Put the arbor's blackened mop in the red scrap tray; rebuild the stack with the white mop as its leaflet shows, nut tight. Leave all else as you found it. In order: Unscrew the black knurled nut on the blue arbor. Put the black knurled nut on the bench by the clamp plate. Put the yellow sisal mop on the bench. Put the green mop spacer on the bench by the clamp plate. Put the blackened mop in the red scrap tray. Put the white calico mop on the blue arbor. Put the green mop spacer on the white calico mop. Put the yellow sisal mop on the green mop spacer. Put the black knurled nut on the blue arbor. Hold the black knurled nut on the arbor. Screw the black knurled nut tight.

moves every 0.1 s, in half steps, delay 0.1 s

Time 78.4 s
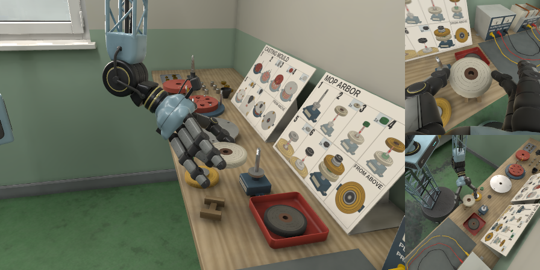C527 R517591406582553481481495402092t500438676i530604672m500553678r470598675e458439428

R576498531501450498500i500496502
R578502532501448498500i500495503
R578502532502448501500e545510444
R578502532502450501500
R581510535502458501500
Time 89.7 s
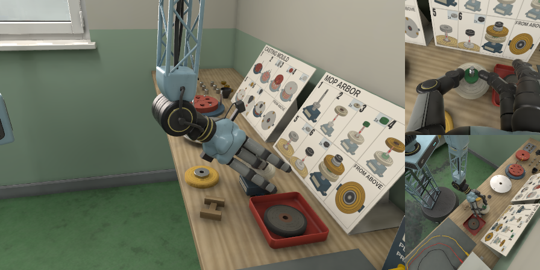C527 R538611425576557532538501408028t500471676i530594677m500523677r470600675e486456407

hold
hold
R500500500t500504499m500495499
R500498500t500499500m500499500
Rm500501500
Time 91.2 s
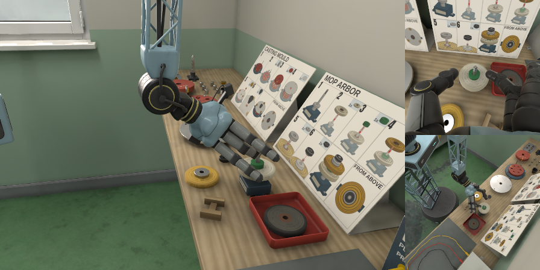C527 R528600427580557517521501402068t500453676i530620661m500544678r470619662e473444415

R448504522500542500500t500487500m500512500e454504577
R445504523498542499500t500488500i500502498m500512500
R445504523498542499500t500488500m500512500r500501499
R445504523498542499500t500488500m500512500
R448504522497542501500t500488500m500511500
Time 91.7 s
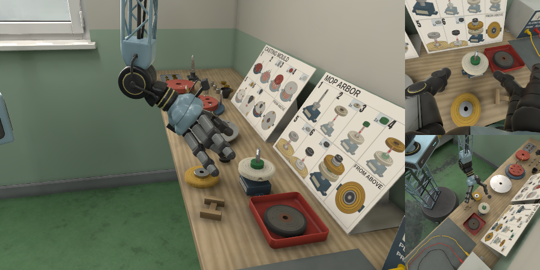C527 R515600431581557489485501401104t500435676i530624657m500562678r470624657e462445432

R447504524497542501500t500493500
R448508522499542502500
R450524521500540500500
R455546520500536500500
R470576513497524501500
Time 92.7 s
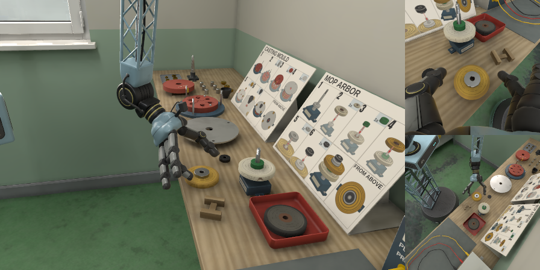C527 R500622436570557458449500414117t500429676i530624657m500569678r470624657e460468451

hold
hold
R501510498t500503500m500497500
R501520498t500505500i500499501m500494501r500499501
R499528497t500501500i500501500m500499500r500501500
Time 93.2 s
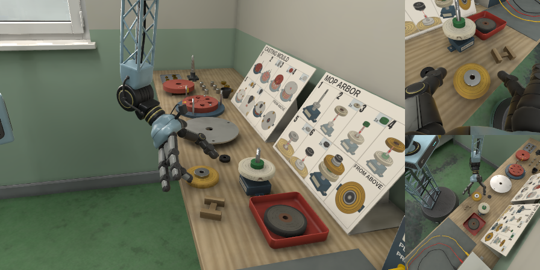C527 R500624436570557458449500414113t500431676i530624657m500567678r470624657e461469451

R498528499t500501500m500497500r500500501
R498526499t500508500i500495504m500487500r500496504
R501522498t500499500i500499501m500501500r500499500
R501514498t500499499i500502498r500501499
Ri500505496m500507499
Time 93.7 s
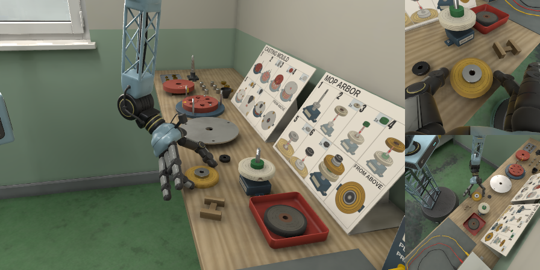C527 R500630436570557458449500414108t500433676i530621660m500564679r470623658e462475453

Ri500504497
Rt500502500i500502498m500500499
Rt500506500m500496500
Rt500509500m500493500
Rt500511500m500490500
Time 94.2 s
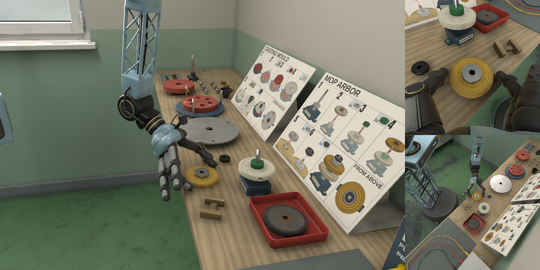C527 R500630436570557458449500414103t500436676i530622659m500563678r470624657e462475453

Rm500489500
Rt500497500m500498500
Rt500502501i500500499m500488500r500496504
Rt500511501i500496503m500478499r500493506
R500496500t500516500i500493506m500473498r500493506
R500480500i500494505m500476498r500492506
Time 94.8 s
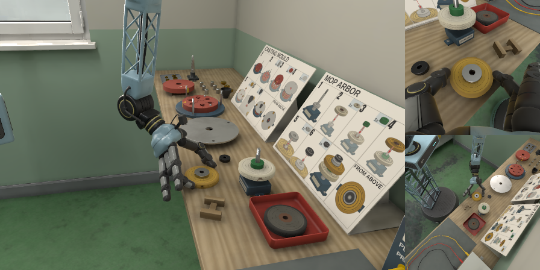C527 R500630436570557458449500414093t500438676i530618663m500555678r470622660e462475453

R500458500t500522498i500495503m500471496r500492506
R500428500i500495503r500492506
R500406500i500497502r500492505
R500392500t500520499r500492505
R503388499i500503498m500470496r500493504
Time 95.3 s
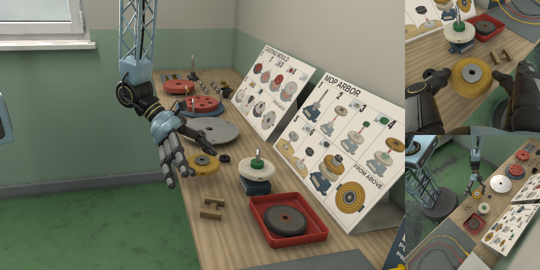C527 R500617436570558458449500414092t500440676i530605672m500555678r470610669e459462448

R513394494498492499500r500493504
R527408490499482497500
R541444485501472498500r500495503
R548476483500464500500
R554496481498462499500
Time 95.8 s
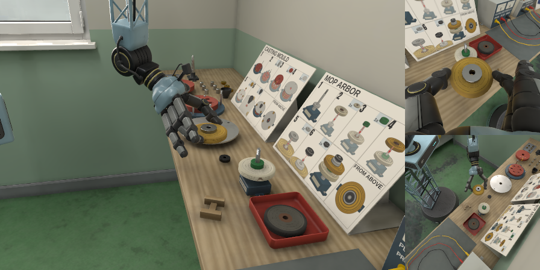C527 R507593434576557469462500407092t500440676i530605672m500555678r470600675e453439433

R554500481500460500500
R554500481500460500500
R552500478500460500500
R554500479501460498500
R554500481503460499500
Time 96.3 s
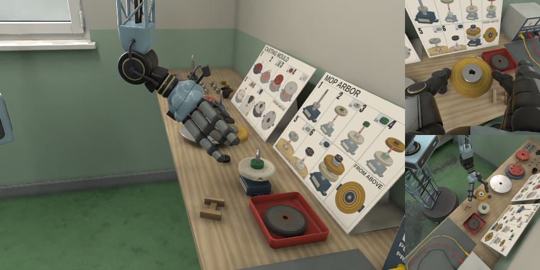C527 R521592430582557496496499400092t500440676i530605672m500555678r470598675e461437422

R555500481502460501500
R555500481502460501500
R554500481502462501500
R549504481502466501500
R534516487502474501500
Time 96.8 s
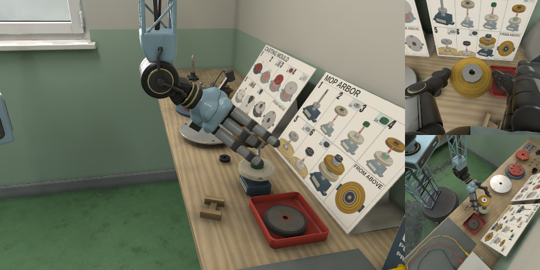C527 R534592426578558524529499404092t500440676i530605672m500555678r470598675e472437405

R518526491500486500500
R507522498500494500500
hold
hold
hold
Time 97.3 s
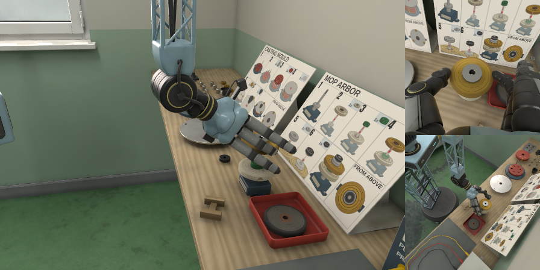C527 R538596425576558531538500408092t500440676i530605672m500555678r470598675e477441402

R500504500
R500510500
R501514498
R501516498
R500522500
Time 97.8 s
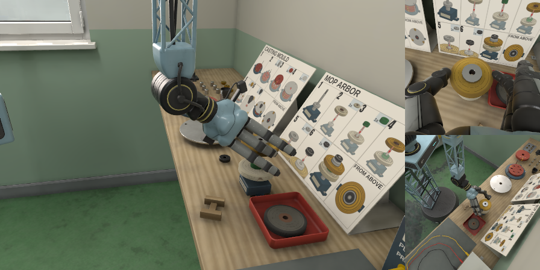C527 R538599425576558531538500408092t500440676i530605672m500555678r470598675e479443402

R498528499
R498536499
R500538500
R500532500
R500520500
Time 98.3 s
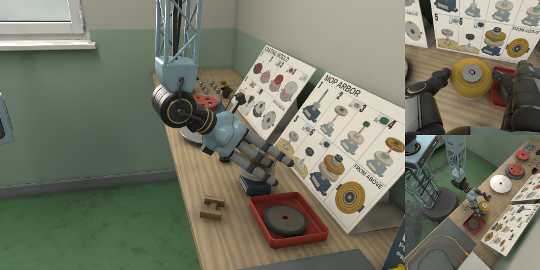C527 R538607425576558531538500408092t500440676i530605672m500555678r470598675e484452404

R500510500
hold
hold
Rt500510500i500502499m500485499
Rt500499500i500501500m500499500
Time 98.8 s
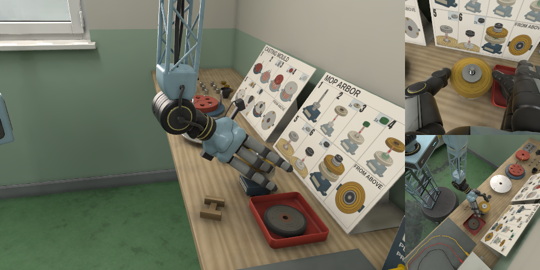C527 R538609425576557531538500408092t500440676i530605672m500555678r470598675e485453404

R502498501m500501500
hold
Rt500499500
R500494500i500502499m500501500r500502499
R500476500t500495500i500503498m500505500r500503498
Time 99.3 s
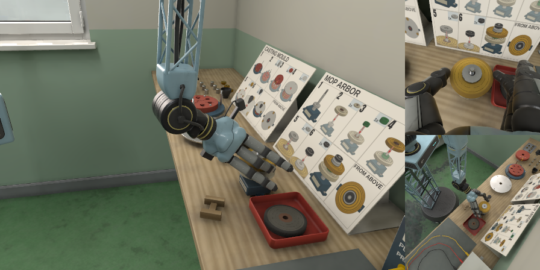C527 R538608425576558531538500408097t500437676i530604673m500557678r470599675e485453404

R500456500t500492500i500509494m500510500r500514492
R497430503501500503500t500490500i500509494m500512500r500519488e453428483
R494418511501498509500t500504500i500517486m500497500r500522484e434408477
R489436524498496518500t500512500m500489500
R484470533497496527500t500516500
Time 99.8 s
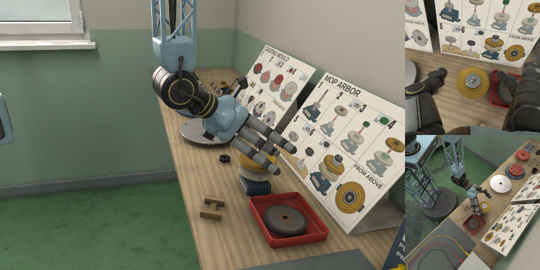C527 R537593427572562532539502408102t500436676i530617663m500561678r470622660e473435399

R484492539495498532500m500490500
R483498541494500534500t500505500m500491500
R483496543493502531500t500502500m500489500
R481500542493504531500t500504500m500489500
R483500543491510533500t500507500m500488500
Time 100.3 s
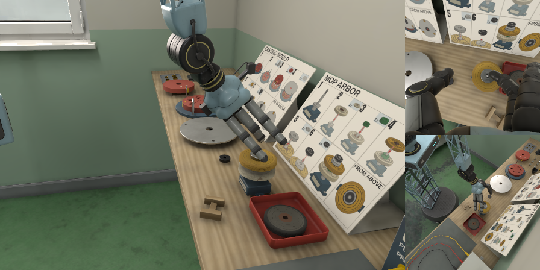C527 R532592438552580528537508407077t500445676i530619662m500546678r470625657e464427399

R483500541491514533500t500510500m500495500
R483498543491520531500t500511500m500495500
R483498543491524531500t500512500m500496500
R482498545491530531500t500502499i500505495m500493499r500499500
R483500543491534531500t500501500i500506495m500499500r500500499e458518589
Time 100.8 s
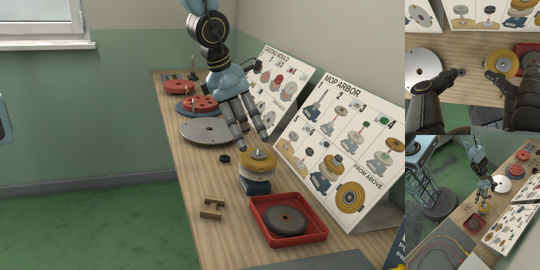C527 R527593447534593516519509402056t500458676i530619662m500537678r470625657e456426410

R485500543491540531500t500502500m500499500r500501499e466526583
R486504540491544533500t500504500m500496500r500501500e478534575
R485512541492546533500t500510498i500499500m500485496r500497503e491544567
R483528541495546532500t500502500i500501499m500501500r500499501
R489562530498536523500t500501500m500505501r500501499
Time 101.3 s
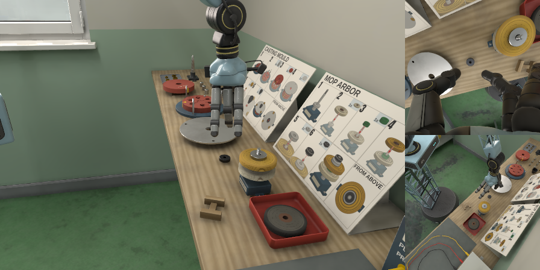C527 R522595459506600501475502403040t500464675i530622659m500527676r470621660e450436433

R497594516500520513500
R499608504500508506500
R500602500
R500580500
R501556498
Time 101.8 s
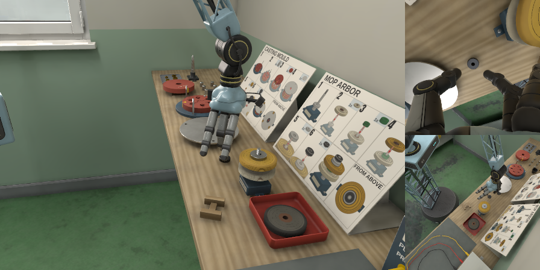C527 R521619461499600500466499406049t500463676i530625657m500535678r470623658e460453440

R501528498
hold
hold
hold
R500512500t500501500m500498500r500501499
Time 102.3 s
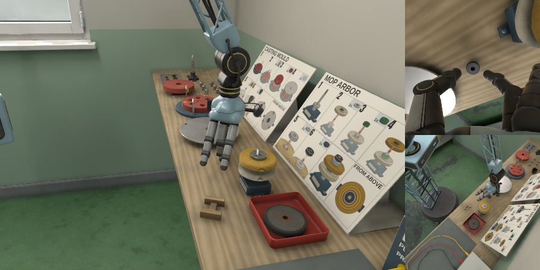C527 R521623461500600500466500406049t500463676i530625657m500535678r470623658e462456441

R501526498m500497499
R499534497t500505499i500497503m500492498r500499501
R501530498t500502500i500499500m500498500r500502498
R499518497t500505501i500500499m500496501
Rt500507501i500502498m500495501
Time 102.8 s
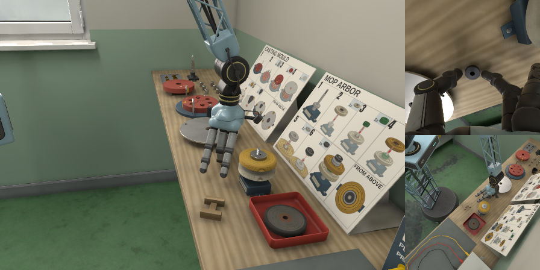C527 R521629460500600500466500406042t500466675i530623658m500531678r470622659e465461442

Rt500510500m500490500
Rt500502499i500501500m500497499r500502498
Rt500504499i500496503m500493498r500501499
Rt500507498i500493506m500488496r500497503
Rt500510497i500493506m500486495r500493505
